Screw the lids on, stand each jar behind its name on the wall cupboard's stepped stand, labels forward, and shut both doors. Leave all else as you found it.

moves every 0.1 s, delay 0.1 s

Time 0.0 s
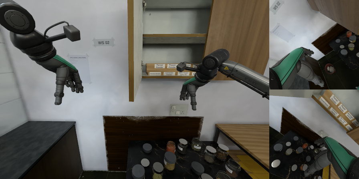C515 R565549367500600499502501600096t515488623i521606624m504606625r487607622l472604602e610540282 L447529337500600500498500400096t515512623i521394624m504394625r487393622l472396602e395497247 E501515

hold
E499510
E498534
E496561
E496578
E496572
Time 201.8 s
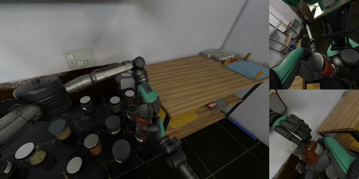C541 R513619330411501546546499589070t516503624i521588625m504587625r488588622l473591609e579606212 L516604330497600497445501583064t520490625i519408625m502412625r487417622l473415609e443552302 E500536

L498500499501508501500t484461489m505514498
L498500499501510501500
L498500499501511501500
L497501499501510501500
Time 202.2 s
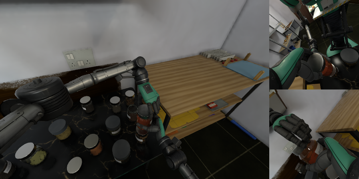C541 R513619330412501547547499588069t517503624i520588625m504587625r488588622l471590609e579606212 L516604330498600497448502585064t519489625i519408625m502412625r487417622l473415609e444552302 E500536

Rt504532496i500483500m500491499r499496499l504496501 Lt491464490m504518498
Rt503524498i500488500m500493499r499497500l505496501
Rt503518500i499491501m500495500r499498500
Rt503515500i499493500m500496499r500498500
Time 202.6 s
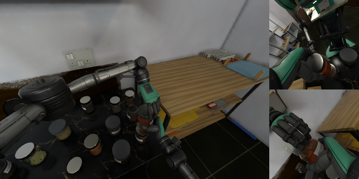C541 R512619330411501546546499589065t517506624i521586625m504585625r487587621l469591609e580606212 L516604330498600496452503588065t512488624i522407625m504410625r487417622l473415609e446552302 E500536

Rt502518499i499491500m500495499r500498500l505495501 L497501500502503502500t494464490e501495501
Rt502528498i500486500m500491499l505497501 L498501500502497502500t499464492i499525499
Rt502541493i500479498m501487498r500495500l505497501 L498501501502489502500t502465492i498524499m500517498
Rt502544492i500477498m501486498 L497501501502485501500
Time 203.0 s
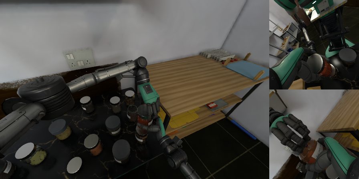C541 R513619330410500545545500590069t518504624i520587625m504587625r487588622l470590609e581605213 L515604329497600496451502587064t506489624i524409625m507409625r487417622l473415609e445551302 E500536

Rl506496501 L497501501503485501500t507466493i497523499
Rt501542492i499478498m500487498 L498501501503490501500t511466494r500505499
Rt500540493i499479498 L499501502502495501500t515467495i496522499m498517499
Rt500539494i499480499l507497501 Lt517467495i495521499
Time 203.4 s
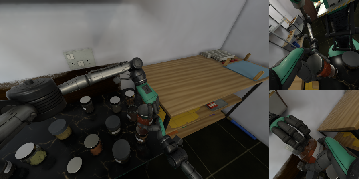C541 R513619330409499542542500591068t519505624i520587625m504587625r487588622l470591609e584605215 L515604329497600496436501577062t500488623i526411625m508409625r487417622l473415609e439553301 E500536

Rt499537495i500481499m500488499 Lt519466494r500503500
Rt499528498i500486500m500491499r500497500l504497501 Lt520466493m498517498r500501500
R501498499t500510500i500495500m500497500r500499500l501499501 Lt520462492i494523498m498517498r500499500
Rt501500500i500501500m500501500r500501500l499500500 Lt520461491i494525498m498518498
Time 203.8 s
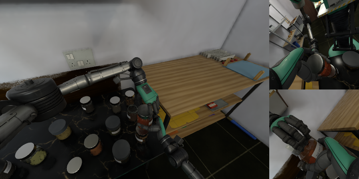C541 R513619330409499541541500591068t518504624i520587625m504586626r487587622l470591609e585604216 L515604329498600496437502577063t505489623i526410625m507410625r487419621l473415609e439553301 E500536

Rt501500500i500502500m500502500r500502500l500501500 Lt520460490m498517498r501501500
Rt501500500i500502500m500502500r500502500l501502499 Lr501503500
R501499499t501500500i500502500m500502500r500502500l500503499 Lt510458489i497527498m501514498r500502500
R502499499t501498500i500505500m500505499r500505500l500504498 Lt505458489r500498500
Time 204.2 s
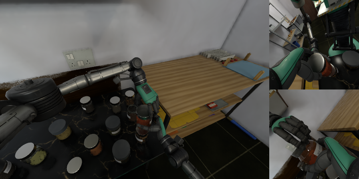C541 R513619329409499541541500591075t517500624i520590625m504589626r487590622l468591609e585604215 L515604330497600497436501577064t520490625i522409625m503413625r488420621l473415609e438553301 E500536

R506499498t500493500i500509500m500511499r501510500l501510496 Lt502458489m502512498
R510500495t499488499i500510501m500514500r501510500l504512494 Lt499459490
R518500491t498488497i500508500m500511500r501511499l503512493 Lt498460490r500502500
R526500488t498495499i500506499l502506497 Lt498460490i499527498r500504500
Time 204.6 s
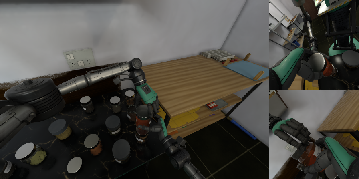C541 R515618329409500543543500591094t517491624i521599625m504601625r487600622l470599605e586604214 L515604330497600497435500576063t523490625i521409625m503414625r488418621l473415609e438553301 E500536

R534500485499498499500t499501500r500504500l500502499
R538498485499496498500 L499498499t499461490r500497500
R533492491499493496500t500502501 L493498499500498500500
R523487499499489494500 L483498500500495500500e480497498
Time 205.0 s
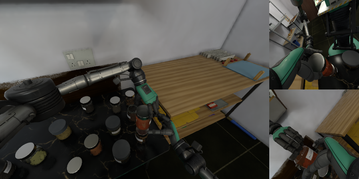C541 R528618323409502540540500592096t515487622i521605624m504606625r488607622l472605602e599595211 L515604330497600498435500576064t520490625i522409625m503413625r488421621l473415609e438553301 E500536

R509482507498486492500 L468497500500492500500t499461490i498526498r500503500e465496494
R498480511497487492500 L455496499500489500500m502513498r500505500e453497488
R493482510497490494500 L443495498500485500500e442498479
R491486507498494496500 L435494496500483500500r500497500e438497471
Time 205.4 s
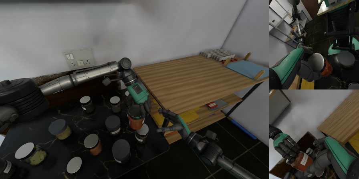C541 R533612324404512524524500597096t515488623i521605624m504606625r488607622l472605602e616581223 L503604329497600498427499569064t518490625i522409625m503413625r488421621l473415609e424551298 E500536

R494492504 L432494495500482500500e439496465
L432495494500482500500e444494460
L432495493500482500500t501461490r500501500e449494455
L432494492500482500500m503514498r500504500e455491452
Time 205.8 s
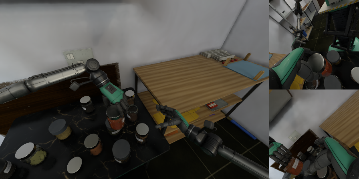C541 R531609326403516518519501598096t515488623i521605624m504606625r488607622l472605602e620577229 L476602328498600497412499548064t517490625i522409625m503412625r488418621l473415609e400550285 E500536

R500500499 L432496491499482500500e461490451
L432497490500481500500r500498500e467489450
L432500489500481500500e473489450
L434502488500481500500
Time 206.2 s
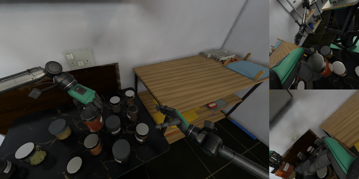C541 R531609326403516519519501598096t515488623i521605624m504606625r488607622l472605602e620577228 L448601325499600497403500523064t516490624i522409625m504412625r488421621l473415609e383546264 E500536

L436508487500482500500t502460490i498527498r500501500
L441515487500483500500r500503500
L451526490500486500500
L463536493500490500500r500498500
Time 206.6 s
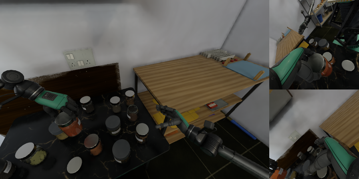C541 R531609326403516519519501598096t515488623i521605624m504606625r488607622l472605602e620577228 L421604320501600498400501497064t516490625i523409625m505412625r488420621l473415609e375542245 E500536

L477546496500494500500
L488551498500497500500
L496551500t502461491i497526498r500502500
L499547501r500504500
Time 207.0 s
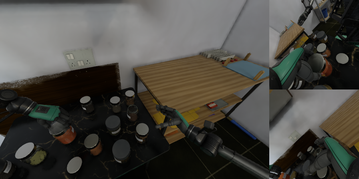C541 R531609326403516519519501598096t515488623i521605624m504606625r488607622l472605602e620577228 L410623318502600498401501486064t516490625i523409625m505412625r488418621l473415609e375544243 E500536

L500538501500500501500
L500528500t503461491r500497500
L500517500
L500509500
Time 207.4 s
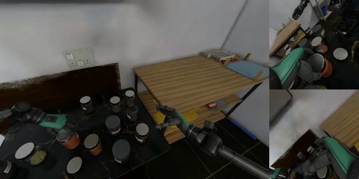C541 R531609326403516519519501598096t515488623i521605624m504606625r488607622l472605602e620577228 L410640318501600497401501486064t516490625i523409625m505412625r488421621l473415609e377550248 E500536

Lr500503500
Lr500505500
Lr500503500
Lr500497500
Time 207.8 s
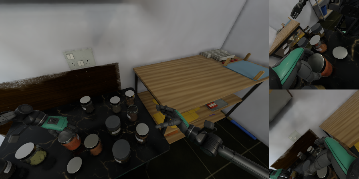C541 R531609326403516519519501598096t515488623i521605624m504606625r488607622l472605602e620577228 L410643318501600497401501486064t516490625i523409625m505412625r488421621l473415609e377551249 E500536

L500499500
L500501500
L501503500t504460490r500502500
L501503500r500504500e501499504
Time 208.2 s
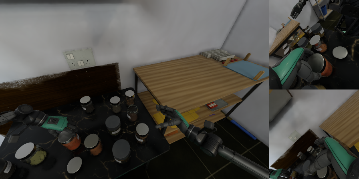C541 R531609326403516519519501598096t515488623i521605624m504606625r488607622l472605602e620577228 L410643318501600497401501486064t516490625i523409625m505412625r488418621l473415609e377551249 E500536

L501503501500500499500r500502500
L500503501r500497500
L501505500
L500504500499500500500
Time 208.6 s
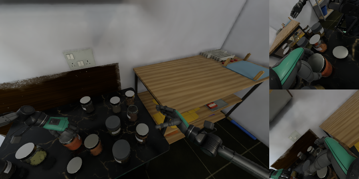C541 R531609326403516519519501598096t515488623i521605624m504606625r488607622l472605602e620577228 L410645318502600497401501486064t517490625i523409625m505412625r488420621l473415609e378552251 E500536

L501503501r500503500
L501503500500501500500r500505500
L501504500500501500500r500503500
L500498500500500500500r500497500
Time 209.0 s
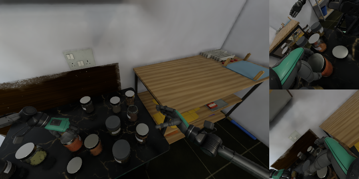C541 R531609326403516519519501598096t515488623i521605624m504606625r488607622l472605602e620577228 L410647319502600497401501487064t517490625i523409625m505412625r488421621l473415609e379553252 E500536

L499498499
hold
Li497527498r500502500
Lr500504500
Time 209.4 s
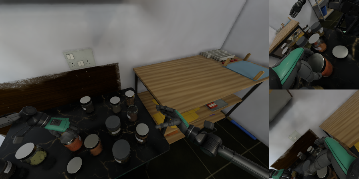C541 R531609326403516519519501598096t515488623i521605624m504606625r488607622l472605602e620577228 L410647319502600497401501487064t517490625i522409625m505412625r488418621l473415609e379553252 E500536

hold
L500500499t502466493i497523499m501512498r500498500
Lt501485499i499509501m501505500r500498500
Lt500501500i500499500m501500500
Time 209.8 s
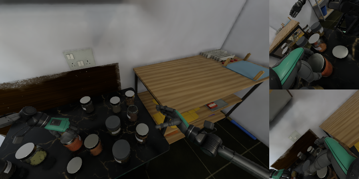C541 R531609326403516519519501598096t515488623i521605624m504606625r488607622l472605602e619577228 L410647319502600497401501487064t517490625i522409625m504412625r488420622l473415609e378553252 E500536

Lt500501500m501499500r500499500l500499500
Lt500501500i500499500m500498500r500498500l500498500
L499499500t500501500i500498500m500498500r500497500l500497500
Lt501504500i500496500m500496500r500495500
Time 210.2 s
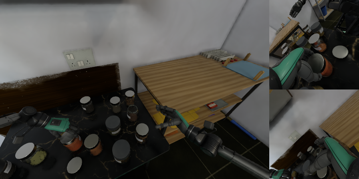C541 R531609326403516519519501598096t515488623i521605624m504606625r488607622l472605602e619577228 L410647319502600497401501487070t516493625i522406625m505409626r488418621l473414609e378553252 E500536

Lt500512499i499491499m500490499r500487500l500494498
Lt499514499i499491499m500485499r500486500l500490496
Lt498509500i499493499m500491500r500488500
Li499499500m500499500
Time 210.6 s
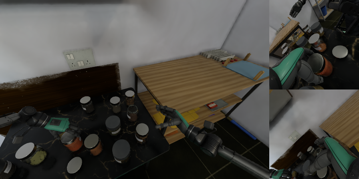C541 R531609326403516519519501598096t515488623i521605624m504606625r488607622l472605602e619577229 L410647319502600497401501487094t516505624i522396624m504396625r487404622l473405607e378553252 E500536

Li500502501m500505500l500499500
Lt500499500i500504501m500505500
Li500504501l500499499
Li500504500
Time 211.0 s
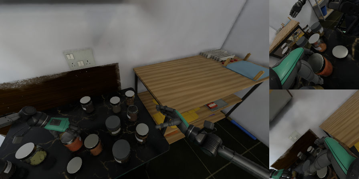C541 R531609326403516519519501598096t515488623i521605624m504606625r488607622l472605602e619577229 L410647319502600497401501487092t515506624i521398625m504400625r487400622l473402606e378553252 E500536

Li500502500
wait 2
L500499500
L500495500
L500489500
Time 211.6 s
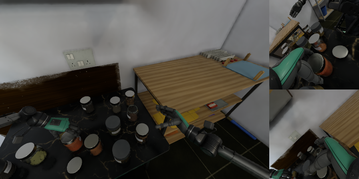C541 R531609326403516519519501598096t515488623i521605624m504606625r488607622l472605602e619577229 L410647319502600497401501487090t515506624i521401625m504400625r487400622l473404606e378553252 E500536

L502480500
L506472502
L514466506500497502500
L523464512500495503500
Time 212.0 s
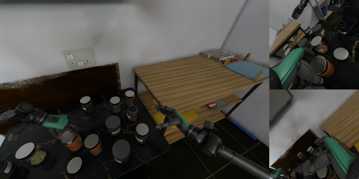C541 R531609326403516519519501598096t515488623i521605624m504606625r488607622l472605602e620577229 L411639319502600497401501487090t515506624i521401625m504400625r487400622l473404606e377550249 E500536

L535468518501492505500
L546475524501490505500
L555486528501488505500
L558493530502487504500e512506532
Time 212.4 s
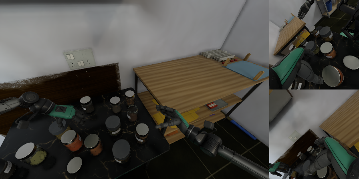C541 R531609326403516519519501598096t515488623i521605624m504606625r488607622l472605602e620577229 L424627326496600498403495476090t515506624i521401625m504400625r487400622l473404606e377548251 E500536

L559499531503486503500
L559502531503486501500
L559506531502486500500
L558507531502486499500
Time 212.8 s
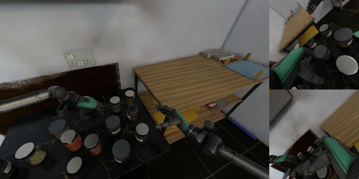C541 R531609326403516519519501598096t515488623i521605624m504606625r488607622l472605602e620577228 L448625338491600499409492458090t515506624i521401625m504400625r487400622l473404606e384551265 E500536

L558508531502485498500
L558509531502485497500e538510538
L558509531501485497500
L557508531501484496500
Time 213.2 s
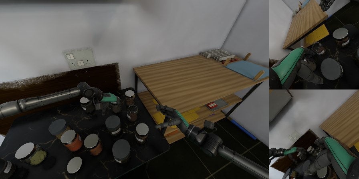C541 R531609326403516519519501598096t515488623i521605624m504606625r488607622l472605602e620577228 L472628351494600500420495441090t515506624i521401625m504400625r487400622l473404606e397556281 E500536

L553509528501485496500
L546508524501487497500
L534506518501490498500
L522504512501493498500
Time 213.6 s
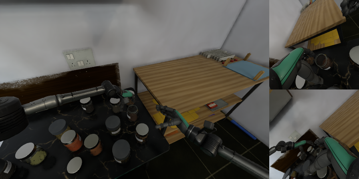C541 R531609326403516519519501598096t515488623i521605624m504606625r488607622l472605602e619577228 L494631363498600499433498426090t515506624i521401625m504400625r487400622l473404606e416561292 E500536

L510503506
L503501502
L499501501500499500500
hold
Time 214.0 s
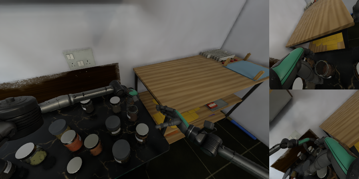C541 R531609326403516519519501598096t515488623i521605624m504606625r488607622l472605602e619577228 L501632366500600500438500422090t515506624i521401625m504400625r487400622l473404606e422563294 E500536

hold
hold
hold
L500504499i500499500l499496498
L499511499
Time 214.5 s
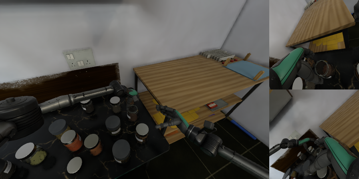C541 R531609326403516519519501598096t515488623i521605624m504606625r488607622l472605602e619577228 L501632366500600500438500421090t515506624i521401625m504400625r487400622l473404606e422563294 E500536

L499520499
L499525500e507508499
L500527499e508508499
L499523500
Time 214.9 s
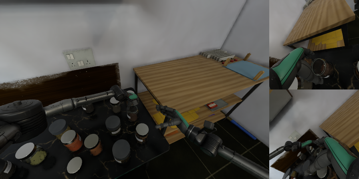C541 R531609326403516519519501598096t515488623i521605624m504606625r488607622l472605602e619577228 L500641366500600500438500421090t515506624i521400625m504400625r487400622l473403606e424566294 E500536

L500516500
L500509500
L500504500
hold
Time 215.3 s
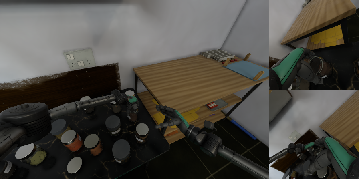C541 R531609326403516519519501598096t515488623i521605624m504606625r488607622l472605602e619577228 L500647366500600500438500421090t515506624i521400625m504400625r487400622l473403606e426569293 E500536

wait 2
Lt500494500i500506500m500506500r500505500l499506502
Lt500488500i500511500m500511500r500511500l499511503
Lt500488500i500511500m499512500r500511500l500512502
Lt500488500i500511500m499512500r500511500l500509500
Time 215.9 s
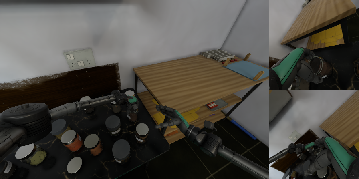C541 R531609326403516519519501598096t515488623i521605624m504606625r488607622l472605602e619577229 L500647366500600500438500421077t515499625i521407626m505407625r488406622l473412609e426569293 E500536

Lt500488500i500512500m500512500r500512500l500506499
Lt499500500i500511500m500504500r500512500l499501499
Lt501484499i500506500r500502500l500496500
Lt502465494i499513499m500506499l500496500
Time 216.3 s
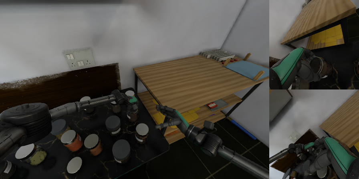C541 R531609326403516519519501598096t515488623i521605624m504606625r488607622l472605602e619577228 L500647366500600500438500421061t515493625i521417626m504416626r488421622l473421609e426569293 E500536

Lt504451487i499520497m500511498
Lt504455487i499523496m501513497
L500500500t504455486i499528495m501517496r500503500l500503500
Lt503457487m501518496
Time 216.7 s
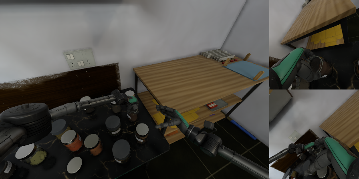C541 R531609326403516519519501598096t515488623i521605624m504606625r488607622l472605602e620577229 L500647366500600500438500421058t515488624i521414626m503414626r487419622l473417609e426569293 E500536

hold
Lt503456486r500506499
hold
hold
R500505506501504502500t500498499i500503499m500502499r500502499l500502499 L500494500r501503500
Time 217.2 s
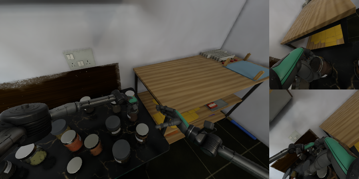C541 R531609326403516519519501598096t515488623i521605624m504606625r488607622l472605602e619577229 L500647366500600500438500421058t515488624i521414626m503415625r487423622l473420609e426569293 E500536

R501511513502508505500 L500487500
R501517518503512507500 L500476500
R502518521503514508500 L500466499
R501518519502513508500 L501456499
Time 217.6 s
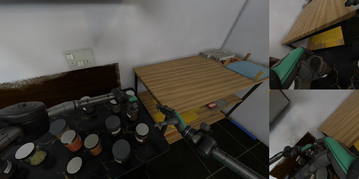C541 R531613331404509528528500596096t515486622i521608623m504608624r487609621l472606601e612587226 L500643366500600500438500421058t516488624i521414626m503415625r487423622l473420609e424567293 E500536

R501514516502511506500 L503451498500499500500e488478504
R501508509 L507450492500498500500e490478504
L511451486500495500500e492480503
L518454477500492500500e496483503
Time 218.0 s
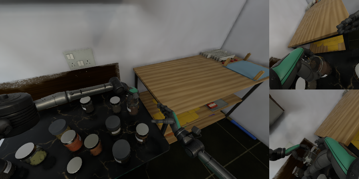C541 R532618338409501542542500591096t515486622i521608623m504608624r487609621l472606601e600598223 L501624364500600500440500420058t516488624i521414626m503415625r487423622l473420609e420559295 E500536

R500500499500501501500 L524460470500489500500
L526468466499488500500
R500499500500500500500 L525476468499488500500
L519485476500491500500
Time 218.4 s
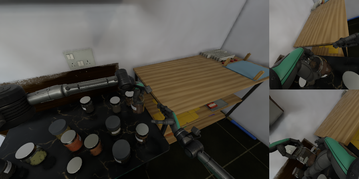C541 R532619338410500543543500590096t515486622i521608623m504608624r487609621l472606601e599598223 L510608353500600500451501413058t516488624i521414626m503415625r487423622l473420609e419554296 E500536

L513491484500494500500
L506496492
hold
hold
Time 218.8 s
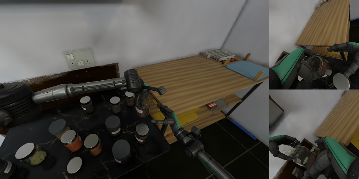C541 R532618338409500542542500591096t515486622i521608623m504608624r487609621l472606601e599598223 L516603346501600500460501408058t516488624i521414626m503415625r487423622l473420609e423553298 E500536

hold
hold
hold
hold
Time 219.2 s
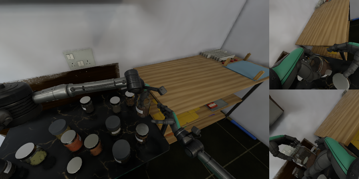C541 R532618338409500542542500591096t515486622i521608623m504608624r487609621l472606601e599598223 L516603346500600500460500408058t516488624i521414626m503415625r487423622l473420609e423553298 E500536

hold
R495500502 L500499500500499500500
R490500505
R482500508
